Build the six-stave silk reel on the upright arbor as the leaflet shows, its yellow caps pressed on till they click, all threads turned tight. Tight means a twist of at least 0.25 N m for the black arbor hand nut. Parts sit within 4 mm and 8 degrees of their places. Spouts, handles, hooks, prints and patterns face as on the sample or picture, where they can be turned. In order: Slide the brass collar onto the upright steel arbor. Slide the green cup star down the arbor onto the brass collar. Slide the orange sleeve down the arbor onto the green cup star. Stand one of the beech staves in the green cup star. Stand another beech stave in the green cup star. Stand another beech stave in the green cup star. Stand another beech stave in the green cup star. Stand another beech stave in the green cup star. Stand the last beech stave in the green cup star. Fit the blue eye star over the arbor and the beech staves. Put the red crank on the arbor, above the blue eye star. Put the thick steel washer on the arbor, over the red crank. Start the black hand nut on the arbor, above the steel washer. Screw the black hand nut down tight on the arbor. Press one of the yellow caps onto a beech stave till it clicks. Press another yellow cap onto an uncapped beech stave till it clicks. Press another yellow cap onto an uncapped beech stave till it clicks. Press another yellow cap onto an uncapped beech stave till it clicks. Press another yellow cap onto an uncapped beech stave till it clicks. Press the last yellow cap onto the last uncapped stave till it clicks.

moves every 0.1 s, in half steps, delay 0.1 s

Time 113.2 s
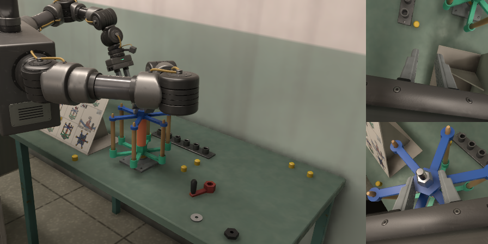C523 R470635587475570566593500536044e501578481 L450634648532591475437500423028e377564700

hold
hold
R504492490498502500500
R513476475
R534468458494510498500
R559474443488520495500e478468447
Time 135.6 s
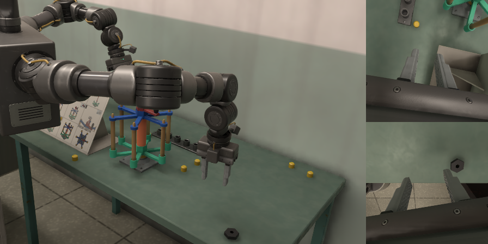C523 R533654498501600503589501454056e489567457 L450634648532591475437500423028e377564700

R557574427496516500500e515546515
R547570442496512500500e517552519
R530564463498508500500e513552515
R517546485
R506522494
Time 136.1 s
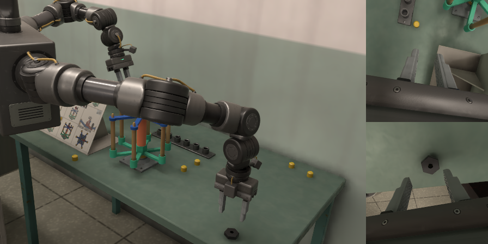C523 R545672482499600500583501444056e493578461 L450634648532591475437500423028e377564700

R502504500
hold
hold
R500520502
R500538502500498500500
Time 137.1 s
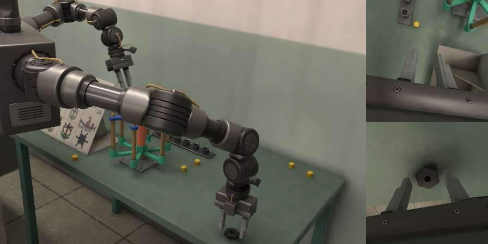C523 R546685482500600500583500445056e495585464 L450634648532591475437500423028e377564700

hold
hold
hold
hold
R500498500500498500460
R500500500500498500460
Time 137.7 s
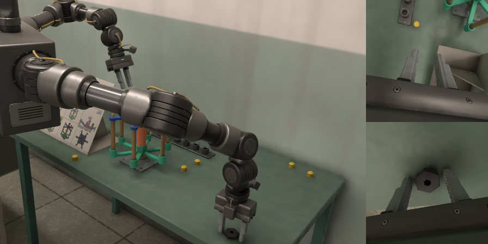C523 R546687482500600500583500445056e495587465 L450634648532591475437500423028e377564700

R500500500500500500460
R500500500500500500462
R500496500
R496476504
R491452512500496500500
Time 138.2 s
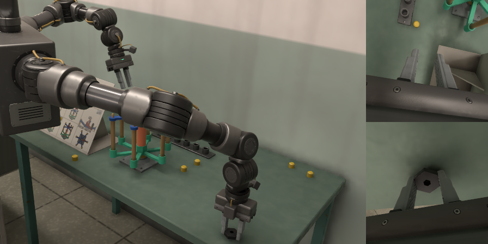C523 R546687481500600500584500445037e495586465 L450634648532591475437500423028e377564700

R479432529500488500500
R464424548500480500500
R453422564498472500500
R447422572498468500500
R446424576500468502500
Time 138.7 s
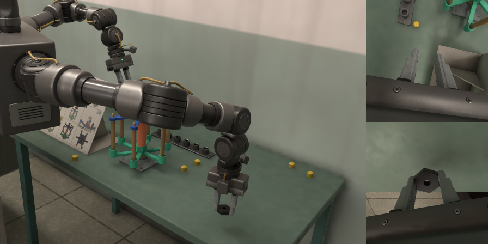C523 R538670491501600500591499458037e492579460 L450634648532591475437500423028e377564700

R444424578500468502500
R444426578500468502500e503452516
R442428577500466502500e505444524
R442428579500466502500e507438532
R440428581500466502500e506436538
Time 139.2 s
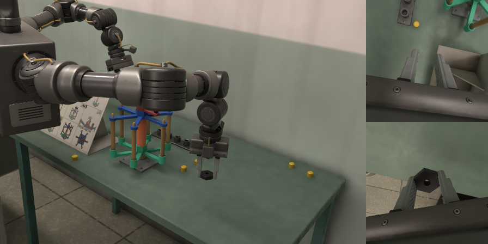C523 R525652510501600500599499485037e492569461 L450634648532591475437500423028e377564700

R440430581500466502500e506436544
R440434581500466502500e504430552
R440434583500466502500e501430556
R440436585500466502500
R438438585500464502500
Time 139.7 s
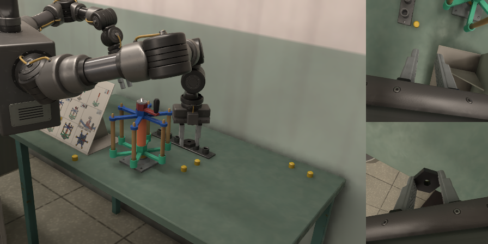C523 R511636529501600500599499513037e493553472 L450634648532591475437500423028e377564700

R438440585500462502500e493430570
R438442585500464500500e485424573
R436444587500464500500
R434446589502462502500
R436448589502462502500
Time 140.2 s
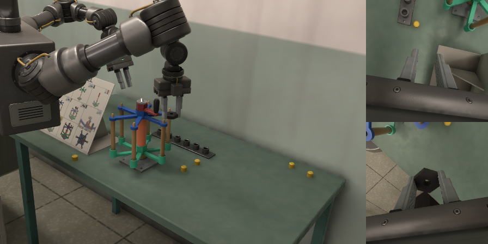C523 R496622550501600499590500543037e491537490 L450634648532591475437500423028e377564700

R436452589500462502500
R434456591500462500500e474454587
R434460593500462500500e470458589
R434468593502460500500e470466587
R436492587500462502500
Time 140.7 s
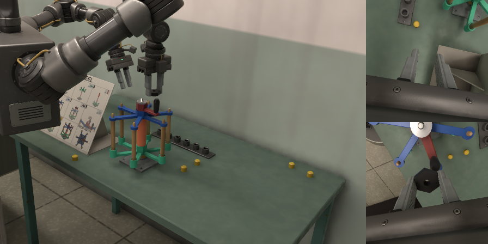C523 R480611572501600499572500569037e486526510 L450634648532591475437500423028e377564700

R442518577500466502500
R462542552500478502500
R483546527502484500500
R496534508502468500500
R500514498502442500500
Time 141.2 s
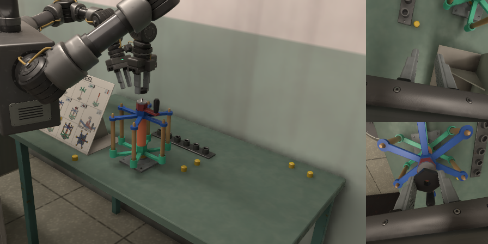C523 R470617586500600499555501584037e483527528 L450634649532591474437500423028e377564700

R500502498500412500500e492490500
R498498498500396500500
R498498500500398500500
R500500500500418500500
R502500500500450500500
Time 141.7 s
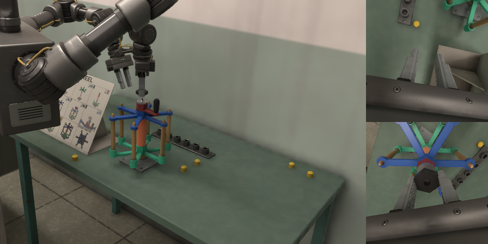C523 R470618586500600500484500599037e483526528 L450634648532591474437500423028e377564700

hold
hold
hold
R500506498
R500514494
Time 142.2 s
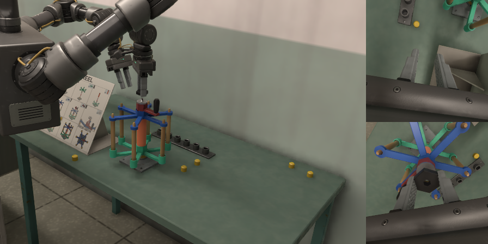C523 R470618586500600500469500595037e482526528 L450634648532591475437500423028e377564700

R500518494
R500518498
R500518500
R500516500
R500510500
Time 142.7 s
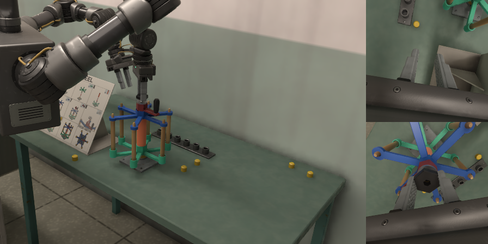C523 R470622585500600500470500595037e484528529 L450634648532591475437500423028e377564700

hold
hold
hold
R500504500500528500500
R500504500500558500500e502502502
R500504500500590500500
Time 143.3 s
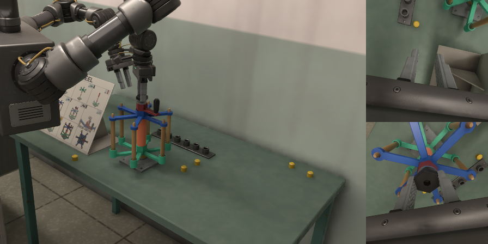C523 R470622585500600500474500597037e484529529 L450634648532591475437500423028e377564700

R500504500500608500500
R500504500500616500500
R500504500500618500500e506510500
R500504498500620500500
R500504498500622500500
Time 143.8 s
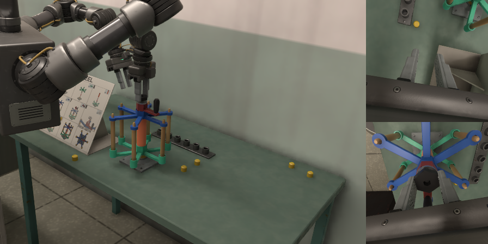C523 R470622586500600500555500584037e486530529 L450634648532591475437500423028e377564701

R500504498500620500500
R500504498500620500500e506510502
R500504498500620500500
R498504498500620500500
R498504498500618500500
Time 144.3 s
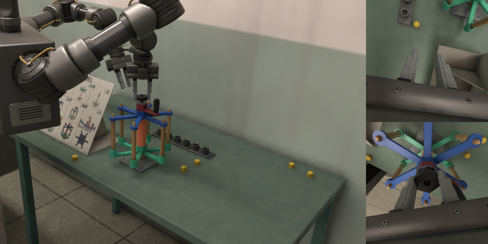C523 R471623586500600500600500499037e487533529 L450634648532591475437500423028e377564700

R498504498500618500500e504508502
R498502498500620500500
R498502498498620500500
R496502498500618500500
R496502498500620500500e496492502
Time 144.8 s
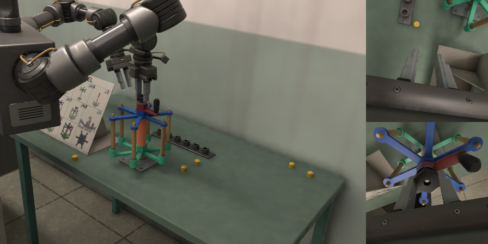C523 R471623586500600500555500417037e489535529 L450634648532591474437500423028e377564700

R496502498500618500500e490486504
R496502500500620500500
R496502500500620500500
R496502500500618502500e504508504
R496502500500618502500
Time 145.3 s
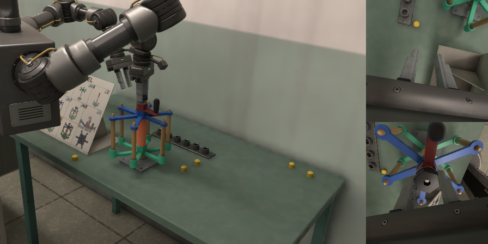C523 R471623585501600500460500408037e489535529 L450634648532591475437500423028e377564700

R496502500500620500500e498496502
R498502502500620500500e494490502
R498502502500618500500
R498502502500618500500e502504500
R498502502500616500500
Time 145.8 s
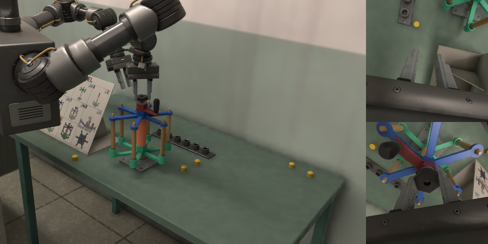C523 R471623585501600500402500482037e488534529 L450634648532591475437500423028e377564701

R498502502500604500500
R500502502502584500500
R500502502502552500500
R500502502500522500500
hold
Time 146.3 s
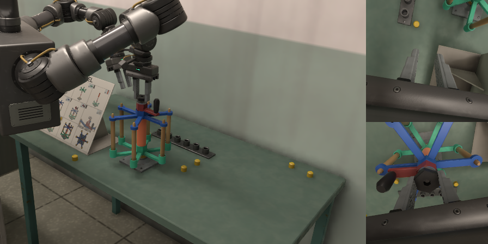C523 R470623585500600500416500555037e489536529 L450634648532591475437500423028e377564700

hold
R500502502500500500515
hold
hold
hold
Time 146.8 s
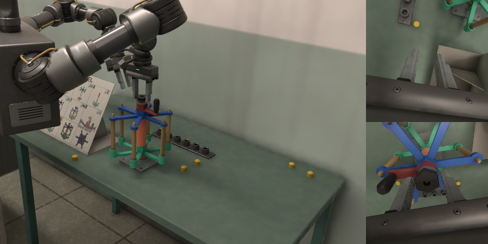C523 R470623585500600499418500557052e489536529 L450634648532591475437500423028e377564700

R500498500500496500500
R500498498500472500500e496490498
R500498498500442500500
R500500500500412500500
R498500502500394500500
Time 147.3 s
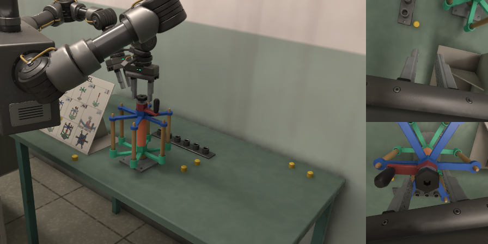C523 R470623585500600499406500535052e489535529 L450634648532591475437500423028e377563701

R500500500500386500500e494490498
R500500498500382500500
R500500498500382500500e492486498
R498500500500382502500
R500500500500382500500
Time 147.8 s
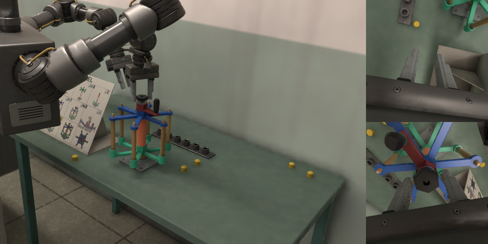C523 R470623585500600500417500444052e488533529 L450634648532591475437500423028e377564700

R500500500500382500500e492490500
R500500500500382500500
R500498500500382500500
R500500500500382500500e492488500
R500500500500382500500
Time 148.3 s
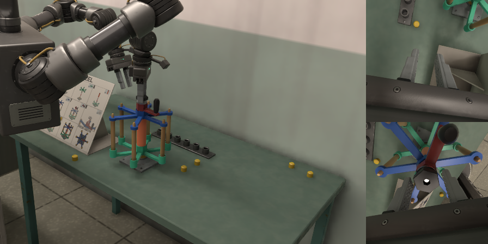C523 R470623585500600500502500400052e486531529 L450634648532591474437500423028e377564700

R500500500500382500500
R498498500500382500500
R500500500500382500500e490488502
R500500500500382500500
R500500500500382500500
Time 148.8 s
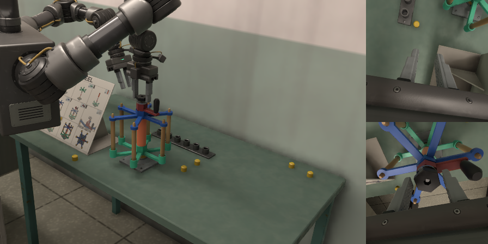C523 R470623585500600500584500446052e484529529 L450634648532591475437500423028e377564700

R500498500500380500500e492488500
R500500498500382500500
R500500498500382500500
R500500500500382500500e492488502
R500500500500380500500
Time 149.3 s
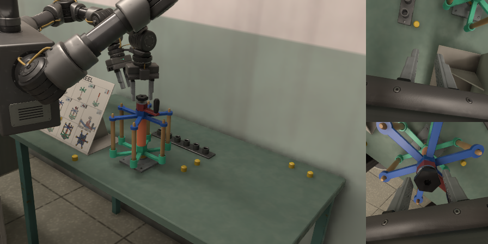C523 R470623585500600500592500540052e482526530 L450634648532591475437500423028e377564700

R500500500500382500500
R498500500500384500500e490490502
R500500500500398500500
R500500500498416500500
R500498500500450500500
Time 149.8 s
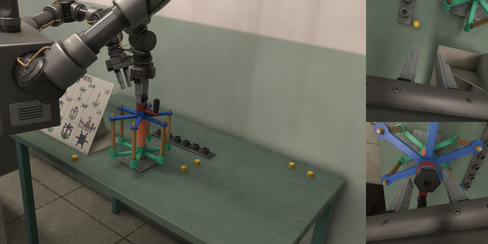C523 R470623585500600500523500597052e480523530 L450634648532591475437500423028e377564700

R500498500500478500500
hold
hold
R500500500500502500460
R500500500500502500460
R500500500500500500460
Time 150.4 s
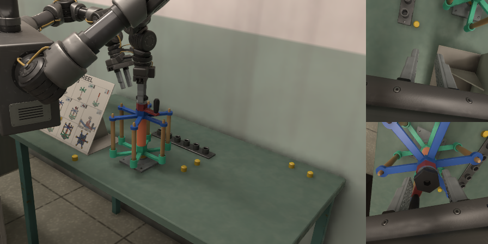C523 R470623585500600500508500600052e480523530 L450634648532591475437500423028e377564700

R500500498500500500460
R500500500500500500462
hold
R500500500500504500500
R500500500500528500500
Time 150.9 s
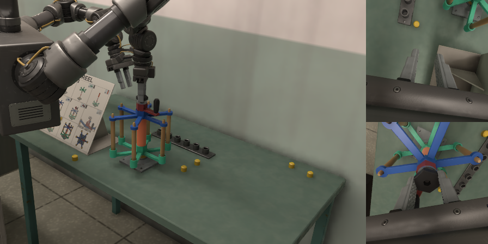C523 R470623585500600500508500600037e480523530 L450634648532591475437500423028e377564701

R500500500500558500500
R500500500500588500500e504504498
R500500500500606500500
R500500500500614500500
R500500498500618500500
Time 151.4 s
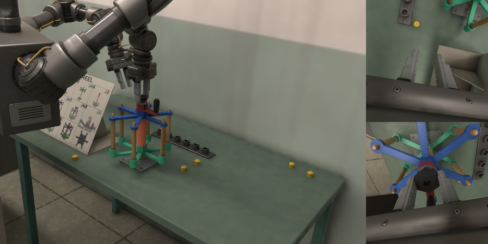C523 R470623585500600500564500577037e481524530 L450634648532591475437500423028e377564700

R500500498500618500500e508508498
R500500498500616500500
R498500498500618500500
R498500498500616500500e506510498
R498500498500618500500
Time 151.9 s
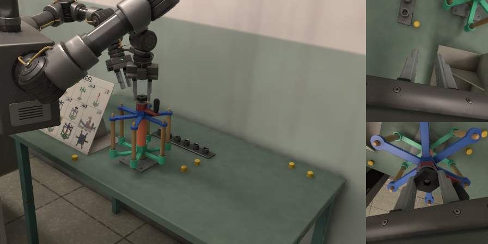C523 R471623586500600500599500490037e483527530 L450634648532591474437500423028e377564701

R498500498500618500500
R498500498500620500500e506508500
R498500498500618500500
R498500498500618500500
R498500500500616500500
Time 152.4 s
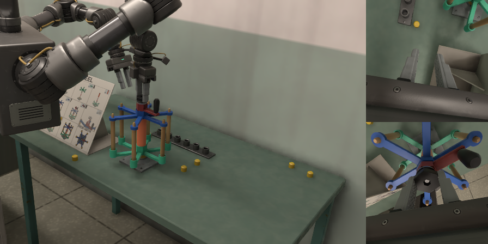C523 R471623585500600500547500412037e485529529 L450634648532591474437500423028e377564700

R498500500500618500500e506508502
R498500500500618500500
R498498500500618500500
R498498500500616500500
R498498500500618500500e504510502
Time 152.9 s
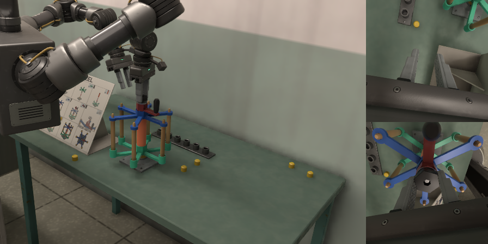C523 R471623585500600500453500412037e487532529 L450634648532591475437500423028e377564701

R498498500500618500500
R498498500500618500500
R498498500500618500500e502506502
R498498500500618500500
R498498500500614500500
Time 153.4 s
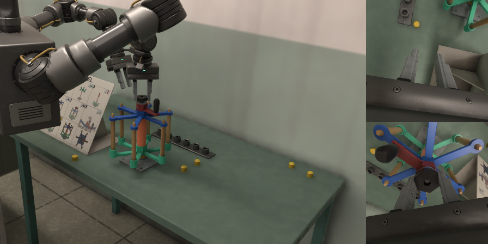C523 R471623585500600500400500490037e488534529 L450634648532591475437500423028e377564700

R498498500500602500500
R498498500500586500500e502502502
R498498500500550500500
R500498500500522500500
hold
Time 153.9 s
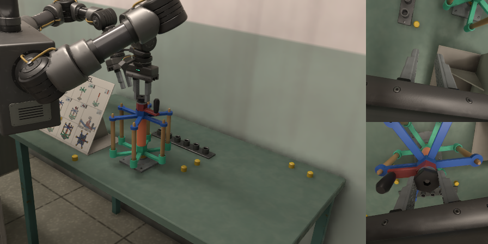C523 R470623585500600500416500555037e489536529 L450634648532591475437500423028e377563701

hold
hold
hold
hold
R500496500
hold
hold
R500496500500500500515
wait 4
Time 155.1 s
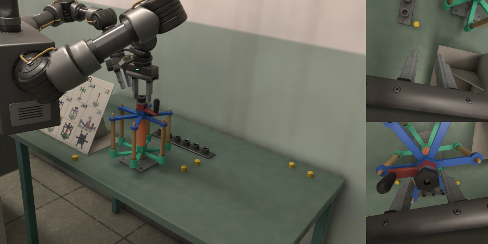C523 R470623585500600500417500556052e489535529 L450634648532591475437500423028e377563700

hold
R498500500498484500500
R498500500498456500500
R500500500500426500500
R500500500500402500500
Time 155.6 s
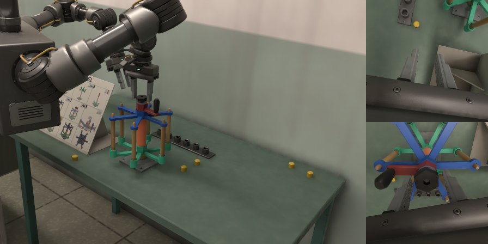C523 R470623585500600499408500540052e489535529 L450634648532591475437500423028e377564701

R500500498500388500500e492488498
R500500500500382500500
R500498500500382500500
R498498500500382500500e494490500
R500500500500382500500
